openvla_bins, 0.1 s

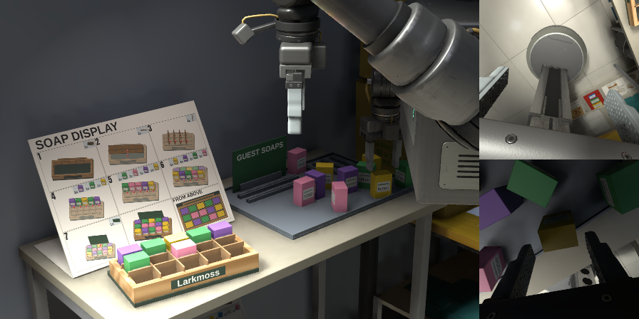R 351 10 1959, 1 93 36, 96 -11 25, 58. L 90 -72 1261, 2 93 36, 11 -36 92, 110. Base. Camera 821, -2 -93 -36

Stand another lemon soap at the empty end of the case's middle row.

128 128 128 128 128 128 135 128 128 128 128 128 128 255 128 128 128
